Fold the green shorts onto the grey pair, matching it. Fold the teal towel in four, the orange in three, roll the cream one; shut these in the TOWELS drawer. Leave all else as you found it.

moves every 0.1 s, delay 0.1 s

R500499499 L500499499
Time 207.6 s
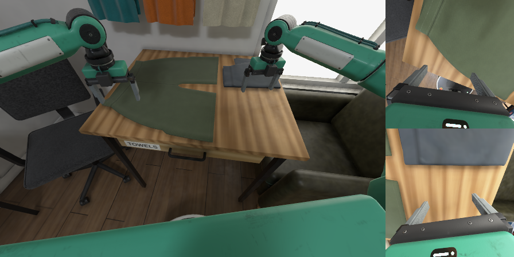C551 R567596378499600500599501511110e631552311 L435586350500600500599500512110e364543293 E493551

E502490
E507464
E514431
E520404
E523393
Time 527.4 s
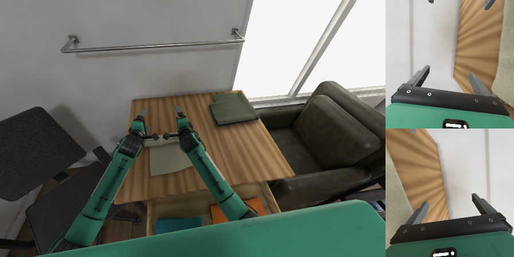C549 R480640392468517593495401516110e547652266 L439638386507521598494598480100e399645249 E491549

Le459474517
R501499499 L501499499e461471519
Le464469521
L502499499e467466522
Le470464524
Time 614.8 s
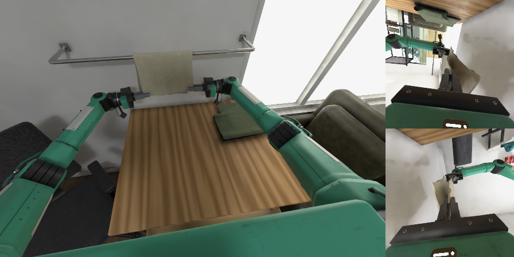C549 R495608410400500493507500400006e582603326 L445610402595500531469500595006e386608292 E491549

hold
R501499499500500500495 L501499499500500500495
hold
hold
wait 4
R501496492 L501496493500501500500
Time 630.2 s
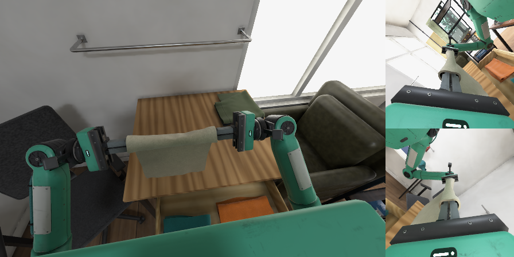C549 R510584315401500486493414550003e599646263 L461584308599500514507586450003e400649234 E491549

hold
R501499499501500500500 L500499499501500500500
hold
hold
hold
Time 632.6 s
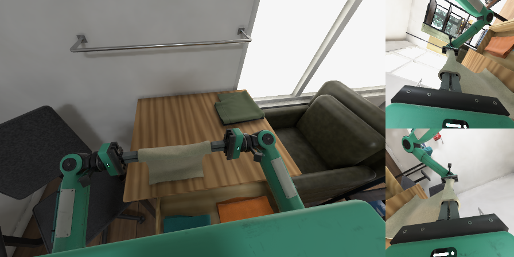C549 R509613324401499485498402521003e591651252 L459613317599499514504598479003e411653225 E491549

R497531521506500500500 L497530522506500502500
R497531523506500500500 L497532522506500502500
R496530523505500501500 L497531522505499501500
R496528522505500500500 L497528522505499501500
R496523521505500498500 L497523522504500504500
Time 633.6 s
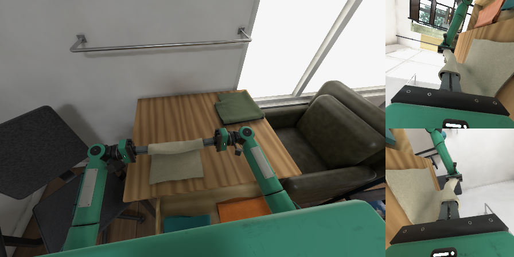C549 R505639347401508486491401505003e584650265 L456639340599508514493599493003e411652240 E491549

R497515521503500494500 L497516521502500507500
R497516521504500494500 L497516521502500507500
R496516521503500492500 L497516522501499508500
R496517522502500491500 L497517523499499510500
R496517523502500490500 L497518522499500511500
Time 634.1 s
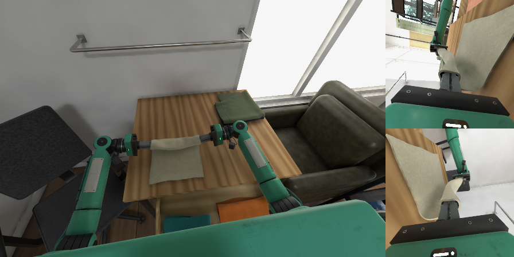C549 R503649360404523486477403500003e582646279 L454649353596523514478597494003e408648253 E491549

R496518523502500489500 L497518522499500511500
R497516522502501489500 L497517522499500510500
R497515520502501490500 L497515521499499510500
R497512518502500491500 L497512518499499509500
R497510516501500492500 L498510516499500508500
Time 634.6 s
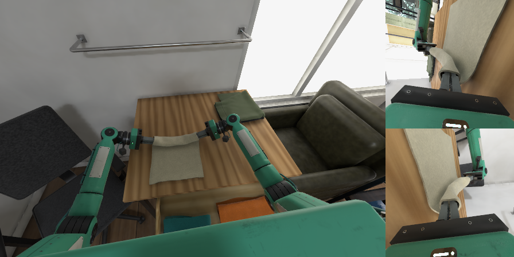C549 R501658372409540487460408497003e580641290 L453658365591540513461592491003e407642264 E491549

R497509515501500493500 L498509515499500508500
R498508514502500493500 L499508514499500507500
R499506511502500493500 L498506511499500506500
R499505508501501494500 L499504508499500506500
R499502504 L499502504
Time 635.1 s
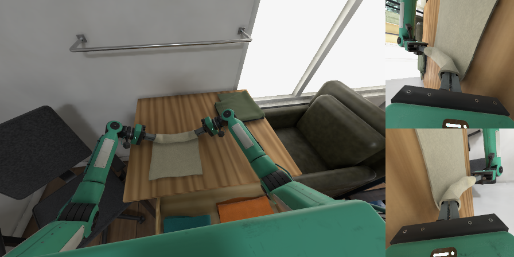C549 R500663379415551488450414496003e577637297 L452663372586550512451586490003e406638272 E491549

hold
hold
hold
R501499499500500500510
R501499499500500500504
hold
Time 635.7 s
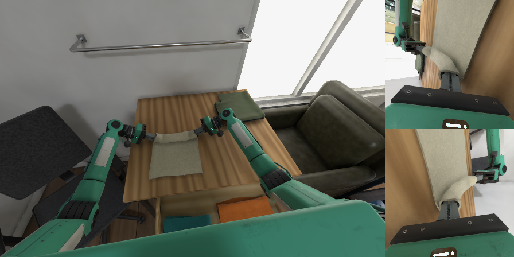C549 R500663379415551488449414496009e577637297 L452663372585551512450586490003e406638272 E491549

hold
R500499499500500500504
hold
hold
hold
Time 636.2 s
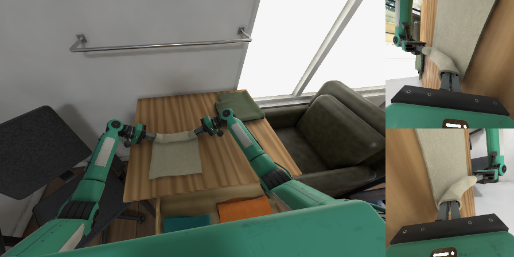C549 R500663379415551488449414496007e577637297 L452663372585551512450586490003e406638272 E491549

R502499500
R504499500
R507499500
R508499500
R509499500
R510499500
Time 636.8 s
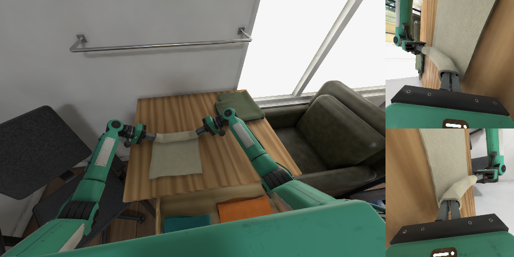C549 R503663380415551488449414496007e579637297 L452663372585551512450586490003e406638272 E491549

R511499501
R512498501
R512497501
R510497501
R507498500
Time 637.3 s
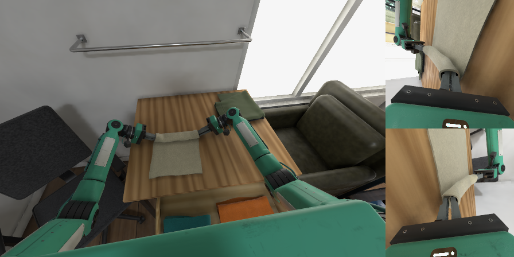C549 R509662380415551488449414496008e582636297 L452663372585551512450586490003e406638272 E491549

R506498500
R504498499
hold
R500499499
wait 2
R501491498496502499505
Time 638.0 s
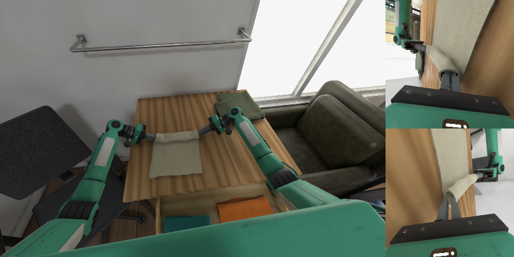C549 R510662381415551488449414496008e583636297 L452663372585551512450586490003e406638272 E491549

R503481498492504498511
R505471498489507498500
R506465497486509498505
R505468497485509498500
R504475498483510497500
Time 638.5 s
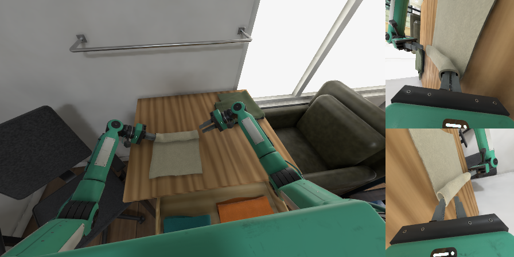C549 R512650380415551488447417518024e586634298 L452663372585551512450586490003e406638272 E491549

R502487498473516496500
R500495499462523494500
R499499499457526494500
R500499499456527493500
R500499499455527493500
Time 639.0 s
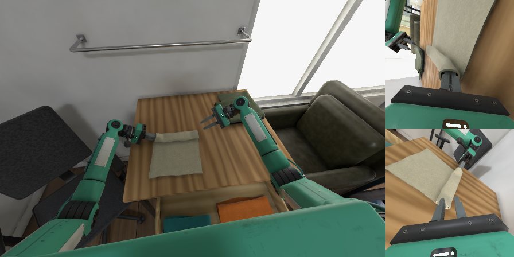C549 R513645380415551488457445571024e586634298 L452663372585551512450586490003e406638272 E491549

R500499499455527493500
R500499499456527493500
R500499499456527493500
R500499498455527493500
R500499498455526493500e491502501
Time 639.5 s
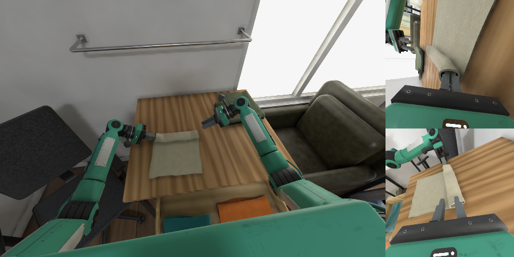C549 R513645380415551488506532595024e584635298 L452663372585551512450586490003e406638272 E491549

R500499499456526493500
R500500499456527493500
R500499499456527493500
R500499499456527493500
R500499499456527493500
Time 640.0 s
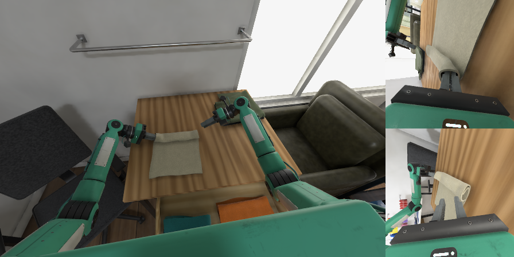C549 R513645380415551488547584528024e581636297 L452663372585551512450586490003e406638272 E491549

R500499499456527493500
R500499499455527493500
R500499499455527493500
R499499499456527493500
R499499499456527493500
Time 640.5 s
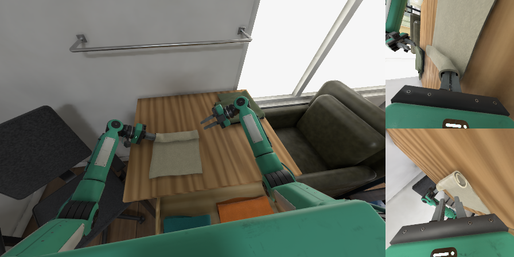C549 R513645380415552488547562437024e578637297 L452663372585551512450586490003e406638272 E491549

R500499499456527493500
R501499499456527493500
R500499499456527493500
R500499499456527493500
R500499499455527493500
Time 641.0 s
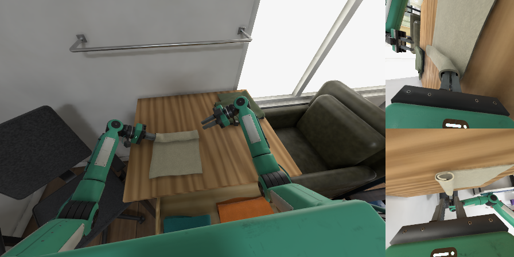C549 R513645380415552488511495401024e575638297 L452663372585551512450586490003e406638272 E491549

R500499499456527493500
R500499499456527493500
R500499499458526493500
R499501500468520495500e485501501
R499504501479513497500e461502500
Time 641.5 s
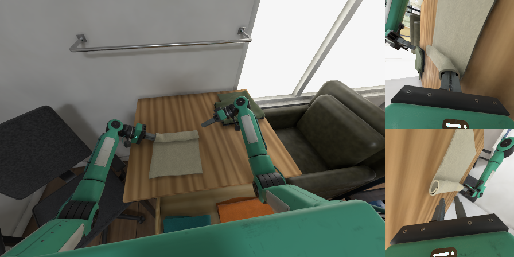C549 R513645380415552488461424448024e568639296 L452663372585551512450586490003e406638272 E491549

R499510501484510497500e438499500
R496515500484509497500e433493502
R495518500484509497500e442488505
R496520501485509497500e453486507
R497519501487507498500e466485508
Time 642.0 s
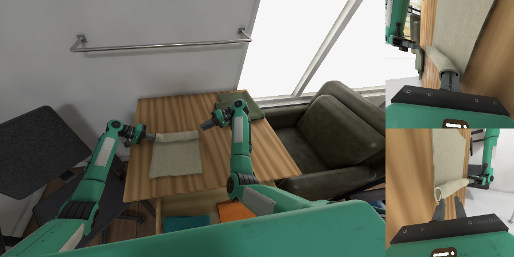C549 R513651381415551488452415479024e543638296 L452663372585551512450586490003e407638272 E491549

R497517501489506498500e476486508
R498512501492504498500e484489507
R499507501495503498500e490492506
R500503500e495495504
hold
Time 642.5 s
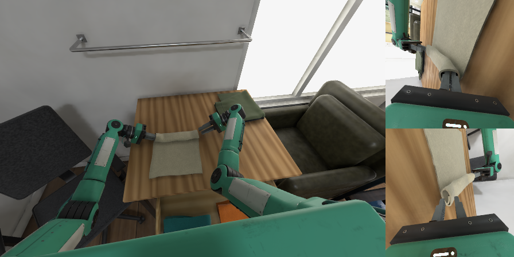C549 R511659382415551488449414500024e530632299 L452663372585551512450586490003e406638272 E491549

hold
R499499498
R497500497501499500500
R495500497502499500500
R495500497502499500500
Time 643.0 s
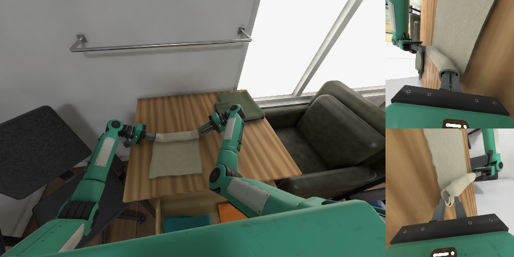C549 R510660381415552487448415499024e529632298 L452663372585551512450586490003e406638272 E491549

R495500497502499500500
R495500497502499501500e503503497
R495499497502499501500e506505497
R495499497502499500500e506504498
R495498498502499500500e505503499
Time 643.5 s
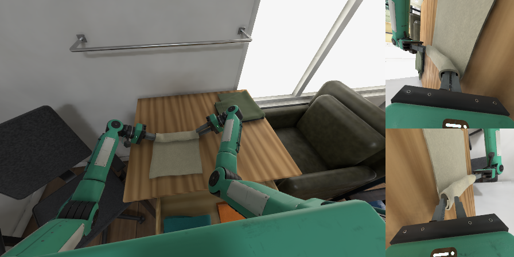C549 R507660380415552488449414496024e529633297 L452663372585551512450586490003e406638272 E491549

R495498498502499501500e505502499
R496498498502499501500e505502499
R496498498502499500500e504502500
R496498498502499500500e502501500
R495497498502499501500
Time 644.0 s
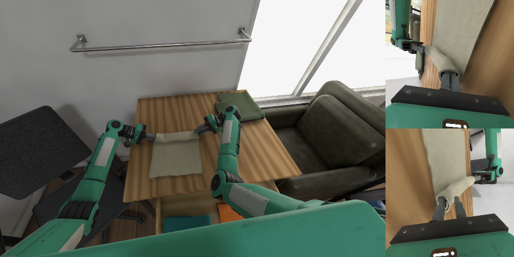C549 R505660380415552488449414492024e531635295 L452663372585551512450586490003e406638272 E491549

R495497498502499501500
R495497498502499500500
R496496499502499500500
R496496498e505502501
R496497498501499500500e507503500
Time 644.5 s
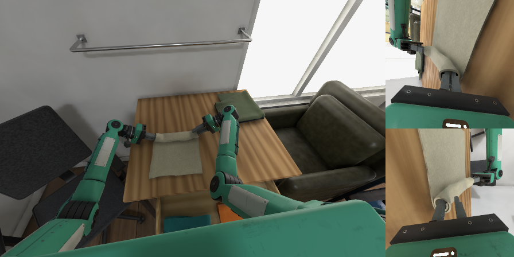C549 R502659379415552488449415488024e530635294 L452663372585551512450586490003e407638272 E491549

R498499498501499500500e506502501
R499498499e504500501
hold
hold
hold
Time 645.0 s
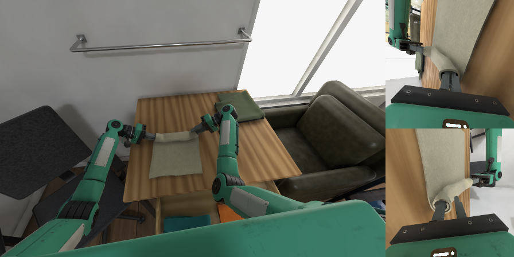C549 R500658379415552488450415486024e532636294 L452663372585551512450586490003e406638272 E491549

R500500499501500501500
R499501499
R497501498
R497501498501499500500
R497501499
R498501499501499501496
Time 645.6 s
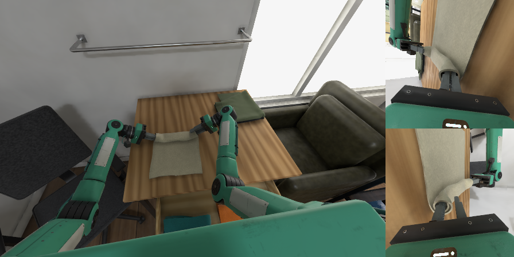C549 R499659379415552488450415485024e531636293 L452663372585551512450586490003e406638272 E491549

R500501499
R501501499500500500495
R502501500
R501500500500500500495
R502500499
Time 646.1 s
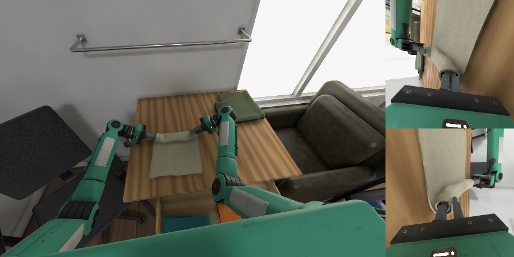C549 R499660379415551488451414484010e532636293 L452663372585551512450586490003e407638272 E491549

R502501499500500500497
hold
hold
hold
R501500499
hold
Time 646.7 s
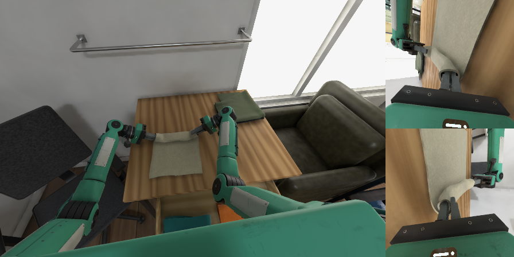C549 R499661379415551488451414484006e532636293 L452663372585551512450586490003e407638272 E491549

hold
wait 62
R500499499500500500504
hold
R500499499501500500495
R501499499501500500495
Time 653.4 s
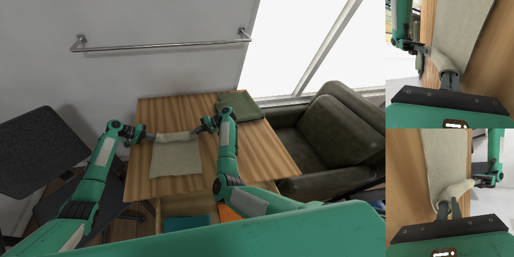C549 R499661379415551488451414484009e532637293 L452663372585551512450586490003e406638272 E491549

hold
hold
hold
R500499500500500500490
hold
hold
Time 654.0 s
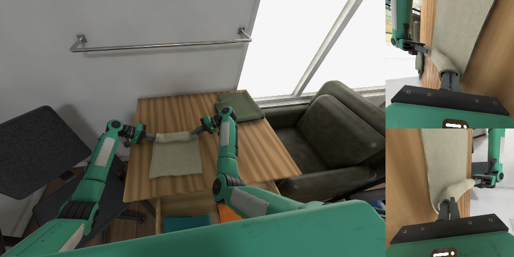C549 R499661379415551488451415483005e532636293 L452663372585551512450586490003e406638272 E491549

hold
hold
L500499499500500500510
L500499499500500500506
hold
L500500499500500501497
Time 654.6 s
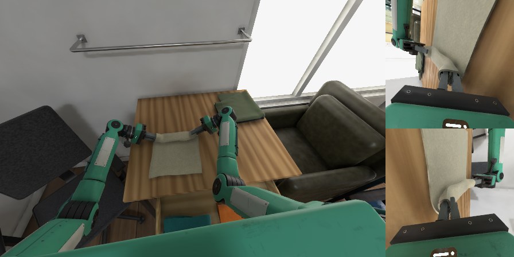C549 R499661379415551488451415483005e532637293 L452663372585551512450586490008e406638272 E491549

L501499499
L501498499500500500504
L501499499
hold
hold
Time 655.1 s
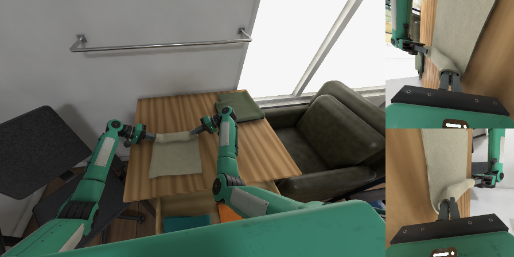C549 R499661379415551488451415483005e532637293 L452663372585551512450586489007e406638272 E491549

hold
L500499499
L498498499
L497498499
L495498498
L494498498500499500500
L494498498
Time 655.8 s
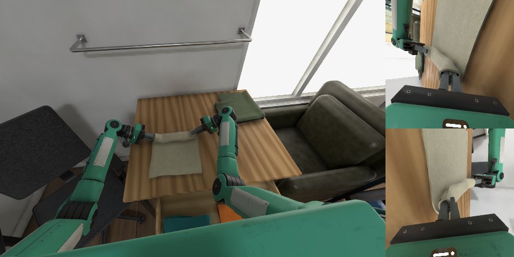C549 R499661379415551488451415483005e532636293 L450663372585551512450586489007e406638272 E491549

L494497498
L493497498
L492498498
L491499498
L491498498
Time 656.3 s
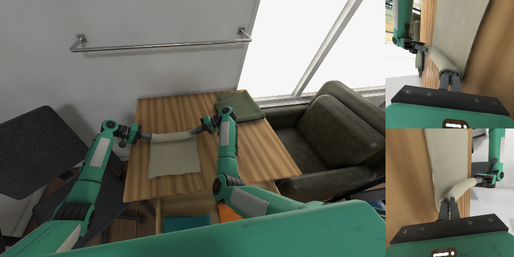C549 R499661379415551488451415483005e532636293 L446662371585551513450586489007e404637271 E491549

L491498498
L492498498
L494499498
L496499498
R501499499
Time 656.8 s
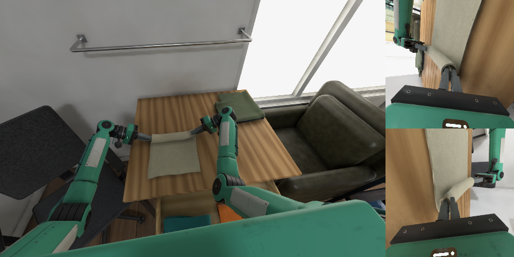C549 R499661379415551488451415483005e532637293 L442662371585551513450586489007e402637271 E491549

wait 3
L499498499
L498498499
L496497499
L496497498500500501500
L495496498
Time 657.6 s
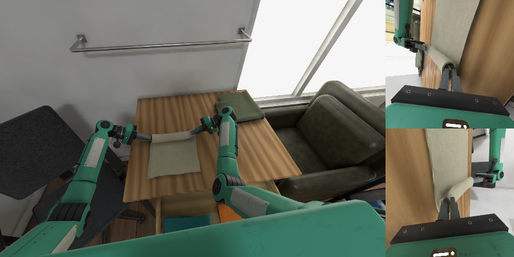C549 R499661379415551488451415483005e532637293 L440661370585551513450586489007e400636270 E491549

L495497498
L495496498499500500500
L496497498
L497497499
L498497499
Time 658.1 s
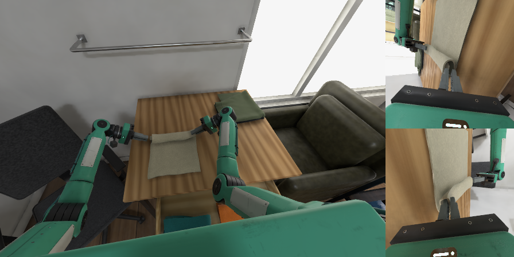C549 R500661379415551488451415483005e532637293 L438660370584552512449585488007e399636270 E491549

hold
hold
hold
hold
L500493499496497499506
L500485498492495499512
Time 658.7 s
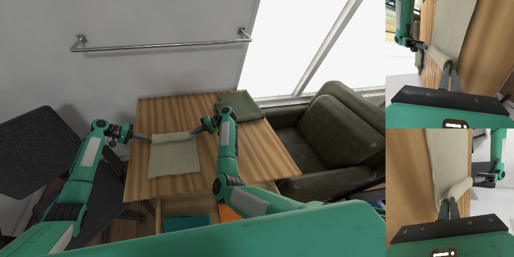C549 R500661379415551488451415483005e532637293 L437659370585552512450585485007e399636270 E491549

L499475497489493499500e500499503
L499470497486491498517
L499474498485491497500
L499480498482490497500
L500489498472483496500
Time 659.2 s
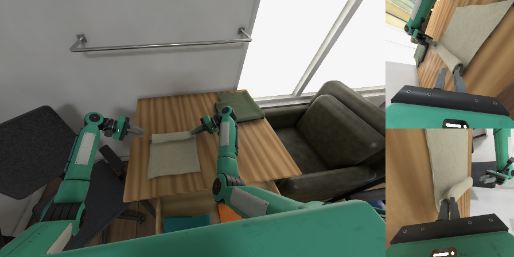C549 R499661379415551488451415483005e532637293 L436647369585552512456581460024e398635271 E491549

L501496499461476494500
L501499499455472493500
L501499499453472493500
L501499499453472493500
L501499499454472493500
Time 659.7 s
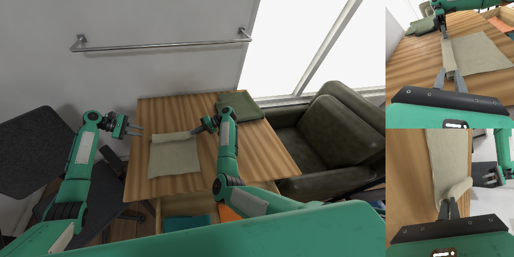C549 R500661379415551488451415483005e532637293 L436646369585552512502520402024e400636271 E491549

L501499499454472493500
L501499499453471493500
L501499499453472493500
L501499499454472493500e510501504
L501499499454472493500
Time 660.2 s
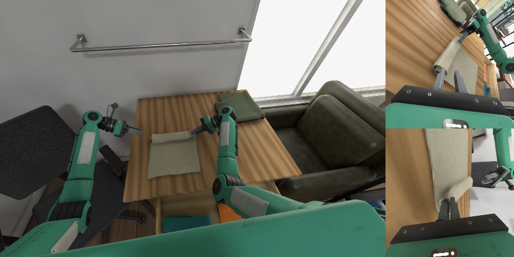C549 R500661379415551488451415483005e532637293 L436646369585552512546440435024e403637272 E491549

L501499499453471493500
L501498500453471493500
L501499499454472493500
L501499499453472493500
L501499499453472493500
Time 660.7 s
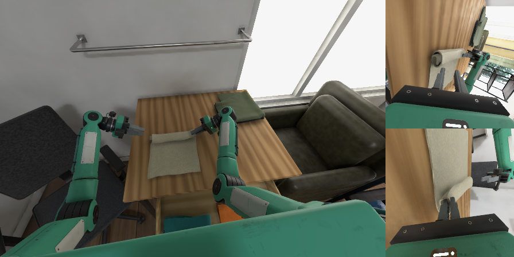C549 R500661379415551488451415483005e532637293 L436646369585552512547417530024e408638273 E491549

L501498499454472493500
L500499499454472493500e504500503
L500499499453471493500e499499502
L500499499453471493500
L501499499454472493500e504499503
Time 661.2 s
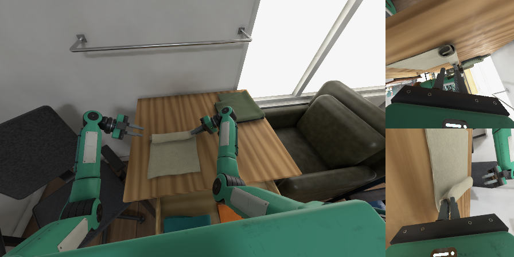C549 R500661379415551488451415483005e532637293 L436646369585552512502474596024e410638273 E491549

L502499499454472493500e497498502
L501499499453471493500
L500498499454472493500
L501498499454472493500
L501499500456473494500
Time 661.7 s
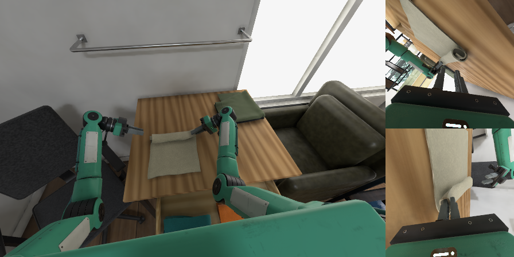C549 R500661379415551488451415483005e532637293 L436646369585552512460548578024e411638274 E491549

L501502499466479495500
L502505499478486497500
L503510499484490498500
L503513500485491498500
L504516500485491498500e518501505
